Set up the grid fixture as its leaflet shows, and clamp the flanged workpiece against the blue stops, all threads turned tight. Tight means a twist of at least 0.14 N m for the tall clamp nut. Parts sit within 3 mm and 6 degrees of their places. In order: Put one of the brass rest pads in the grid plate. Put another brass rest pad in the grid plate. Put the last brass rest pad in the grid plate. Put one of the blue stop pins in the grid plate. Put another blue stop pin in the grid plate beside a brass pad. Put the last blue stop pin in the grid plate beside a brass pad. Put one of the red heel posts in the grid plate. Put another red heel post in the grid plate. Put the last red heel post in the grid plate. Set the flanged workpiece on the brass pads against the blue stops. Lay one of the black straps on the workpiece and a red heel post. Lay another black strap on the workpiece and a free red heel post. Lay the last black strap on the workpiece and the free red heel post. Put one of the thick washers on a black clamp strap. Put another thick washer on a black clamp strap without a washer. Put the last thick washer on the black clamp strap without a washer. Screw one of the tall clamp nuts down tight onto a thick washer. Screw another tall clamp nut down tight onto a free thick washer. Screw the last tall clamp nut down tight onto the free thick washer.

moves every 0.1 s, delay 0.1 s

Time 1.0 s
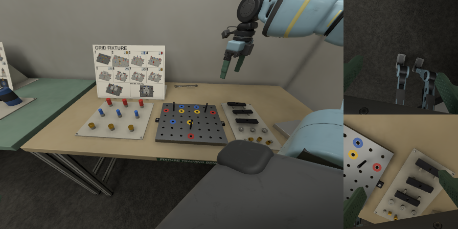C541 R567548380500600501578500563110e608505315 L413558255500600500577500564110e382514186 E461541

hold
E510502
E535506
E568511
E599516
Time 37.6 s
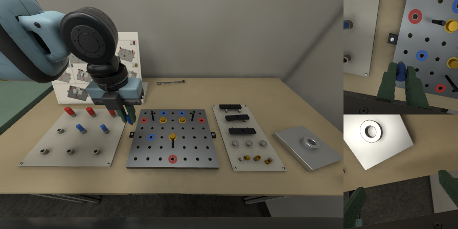C548 R631562279500600500600500500110e639509202 L471567309500600500600500500015e397511286 E500548

L520520498
L508525499
L502526500
L500524501
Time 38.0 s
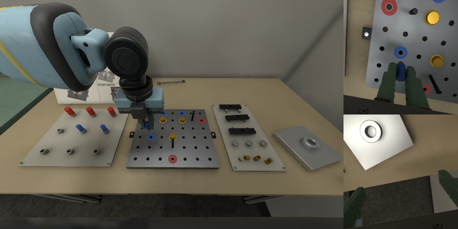C548 R631562279500600500600500500110e639509202 L481574308500600500600500500015e406513291 E500548

L500521500
L500512500e500503501
hold
hold
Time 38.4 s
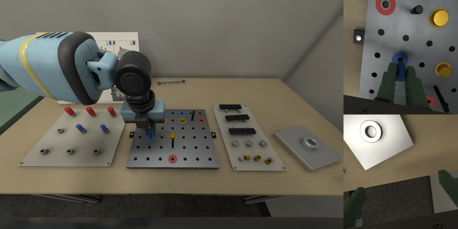C548 R631562279500600500600500500110e640509202 L481583308500600500600500500015e406518292 E500548

hold
L499503501
L498507501
L499509501
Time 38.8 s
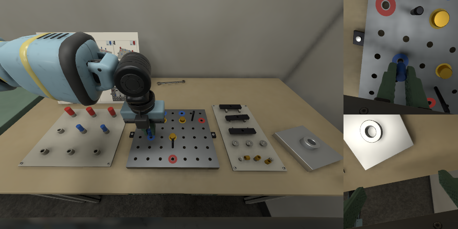C548 R631562279500600500600500500110e639509202 L481584308500600500600500500015e406517292 E500548

L500509500
L500509500
L500510500
hold
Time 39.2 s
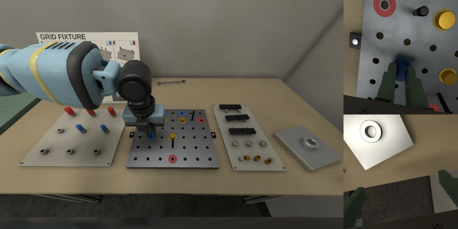C548 R631562279500600500600500500110e639509202 L481588308500600500600500500015e406520293 E500548

L500502500
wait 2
L500502500500500500510
L500502500500500500508
hold
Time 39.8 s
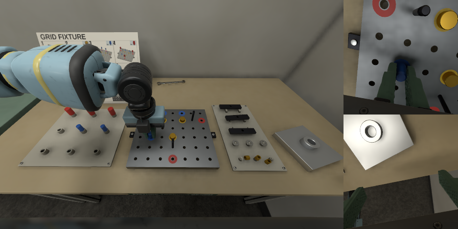C548 R631562279500600500600500500110e640509202 L481589308500600500600500500021e406520293 E500548

hold
L500493500
L500482500
L498472500
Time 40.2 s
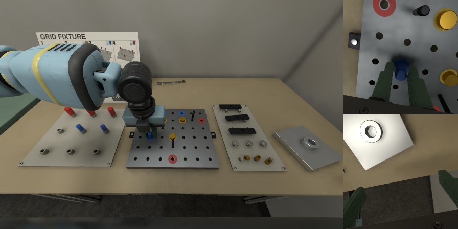C548 R631562279500600500600500500110e640509202 L481587308500600500600500500023e406520293 E500548

L496464500e496480492
L485467502500500500509
L468478504
L454490505
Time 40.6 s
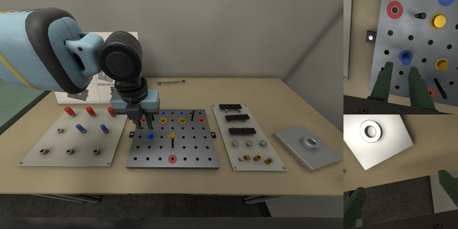C548 R631562279500600500600500500110e639509202 L476573309500600501600500500031e403513290 E500548

L448497506e460505476
L448500507e462505474
L448500507
L448500506
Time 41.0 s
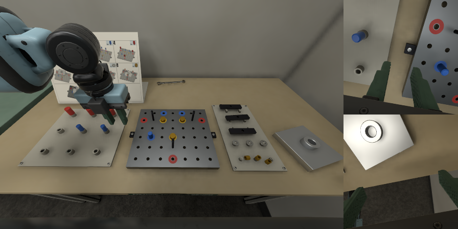C548 R631562279500600500600500500110e639509202 L454572312501600500600499500032e386515280 E500548

L448501506
L448500507
L449500507e477507472
L450502506
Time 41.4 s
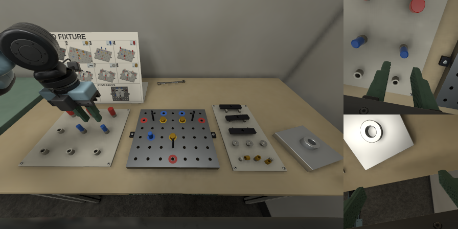C548 R631562279500600500600500500110e640509202 L432572314501600500600499500032e372521268 E500548

L454506506
L464513504
L480518502
L492516501
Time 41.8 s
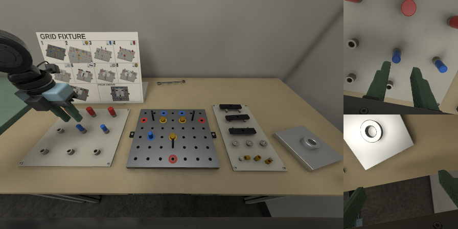C548 R631562279500600500600500500110e640509202 L414576316501600500600499500032e365525258 E500548

L498508501
hold
hold
hold
L501507499
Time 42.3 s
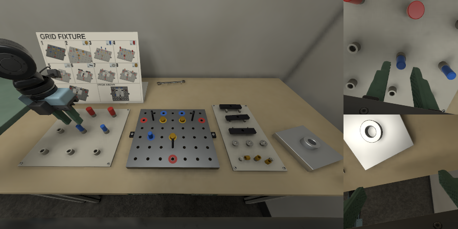C548 R631562279500600500600500500110e639509202 L413579317500600500600500500032e364527257 E500548

L501515499
L500517499
L500515499
L501512500
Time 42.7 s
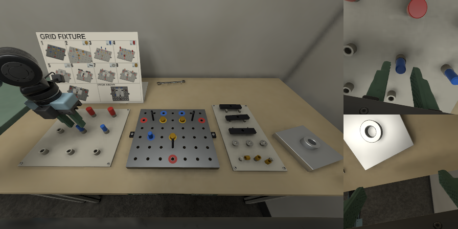C548 R631562279500600500600500500110e639509202 L413584316500600500600500500032e364528257 E500548

L501510500
L500506500
hold
hold
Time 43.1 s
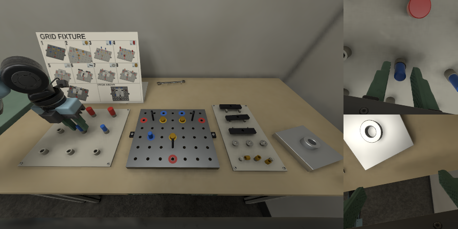C548 R631562279500600500600500500110e639509202 L413588316500600500600500500032e364530257 E500548

hold
L500500500500500500476
hold
hold
hold
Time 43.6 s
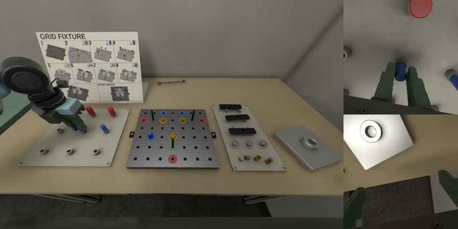C548 R631562279500600500600500500110e639509202 L413588316500600500600500500015e364530257 E500548

hold
hold
L500495500
L500486500e502492501
L500474500
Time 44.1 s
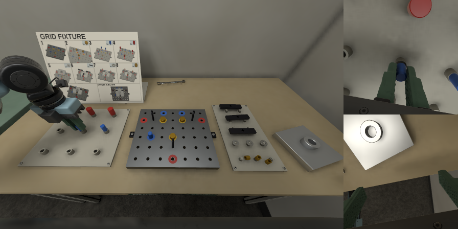C548 R631562279500600500600500500110e640509202 L413587316500600500600500500015e364530257 E500548

L500464500
L505461502
L516462504
L530472508e517481521
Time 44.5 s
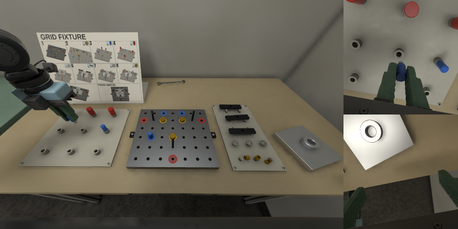C548 R631562279500600500600500500110e640509203 L415572317500600500600500500015e365525257 E500548

L544486512e524483530
L552497515e530485535
L554501516
L554500515
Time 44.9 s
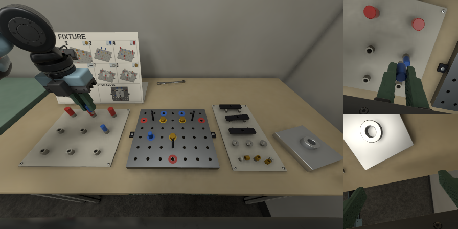C548 R631562279500600500600500500110e639509202 L437567323500600500600500500015e378517273 E500548

L554500514
L554500515
L554500516e544492527
L554500515
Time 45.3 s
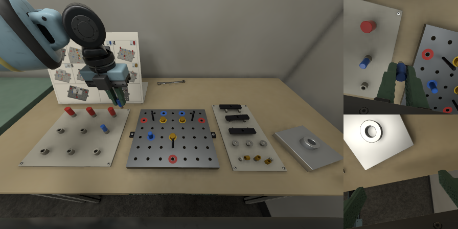C548 R631562279500600500600500500110e640509202 L457567329500600500600500500015e391515284 E500548

L553500515500500500500
L552501515
L551502514e549501516
L542508511e540503511
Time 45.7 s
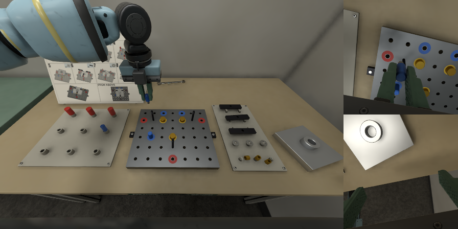C548 R631562279500600500600500500110e639509202 L483567336499600499600501500015e418514295 E500548

L527516508e525507507
L513523505e511511505
L505526502e503513504
L501526500e500511503
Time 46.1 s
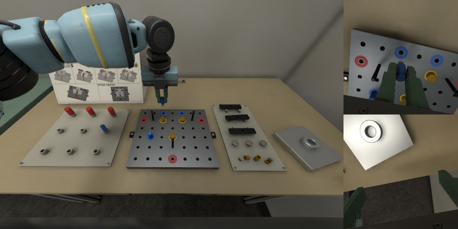C548 R631562279500600500600500500110e639509202 L491575338500600500600500500015e425517298 E500548

L500524500
L500517500
hold
hold
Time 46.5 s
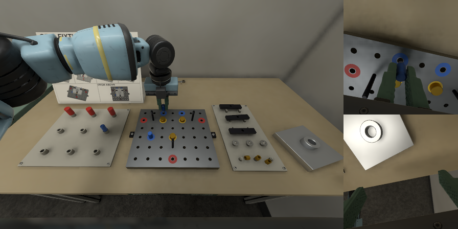C548 R631562279500600500600500500110e639509202 L491583338500600500600500500015e425521299 E500548

hold
hold
L499503501
L498506501
L498508501
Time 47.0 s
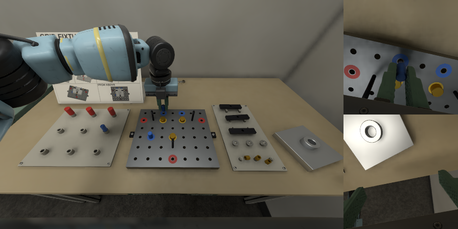C548 R631562279500600500600500500110e639509202 L491584338500600500600500500015e425522299 E500548

L500508500
L500510500
L500511500
hold
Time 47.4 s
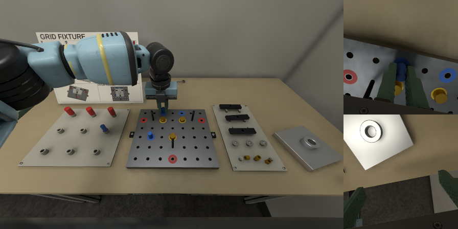C548 R631562279500600500600500500110e639509202 L491588338500600500600500500015e425524299 E500548

hold
L500502500500500500510
L500502500499500500508
hold
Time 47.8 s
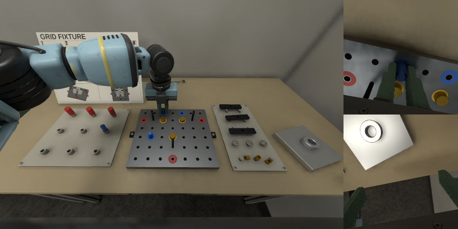C548 R631562279500600500600500500110e639509202 L491589338500600500600500500023e425525299 E500548

hold
L500497500
L500487500
L499476500
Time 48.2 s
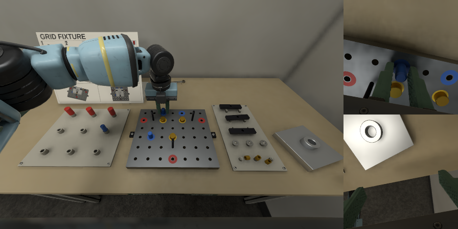C548 R631562279500600500600500500110e639509202 L491587338500600499600500500023e425524299 E500548

L497467499e496482495
L491464496500500500509e491478493
L476473490
L461486485
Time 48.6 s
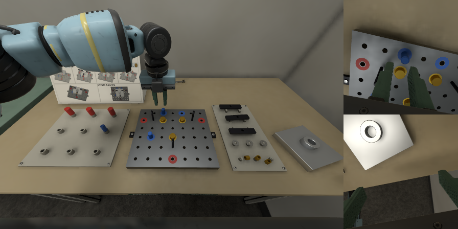C548 R631562279500600500600500500110e639509202 L488574337500600500600500500030e423518298 E500548

L451495482500500500500
L449498480e450498480
L450500479e452499477
L451500480e455501475
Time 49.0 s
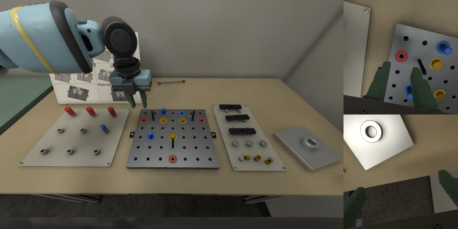C548 R631562279500600500600500500110e640509202 L467572329500600500600500500032e404516291 E500548

L449501480e456504472
L450501480e457506469
L452504481500500500500e462508469
L459508484
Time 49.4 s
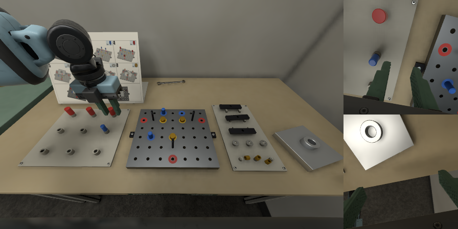C548 R631562279500600500600500500110e640509202 L446572321501600500600499500032e384517279 E500548

L473515489500500501500
L487518495
L496513499
L499505500
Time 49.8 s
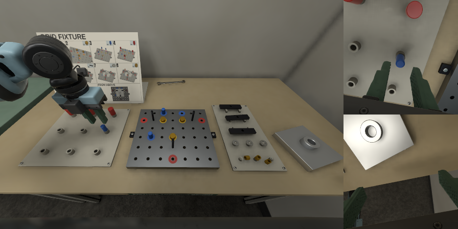C548 R631562279500600500600500500110e639509202 L436579316500600500600500500032e374522270 E500548

hold
hold
L500508500
L500515500
L500517499
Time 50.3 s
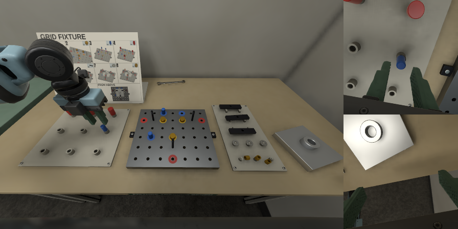C548 R631562279500600500600500500110e639509202 L436580317500600500600500500032e374523270 E500548

L500514499
L500512500
L500510500
L500506500
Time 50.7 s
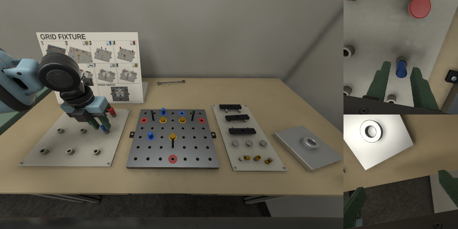C548 R631562279500600500600500500110e640509202 L435587316500600500600500500032e374526271 E500548

hold
hold
hold
L500500500500500500476
hold
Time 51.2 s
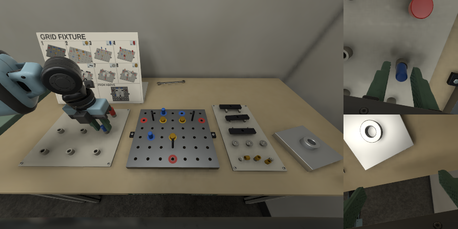C548 R631562279500600500600500500110e639509202 L435588316500600500600500500032e374526271 E500548

hold
hold
L500495500
L500486500e501492499
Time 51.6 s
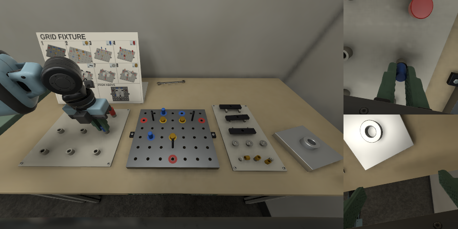C548 R631562279500600500600500500110e639509202 L435588316500600500600500500015e374526271 E500548

L500475500e502486498
L500466500
L505462501
L514462504
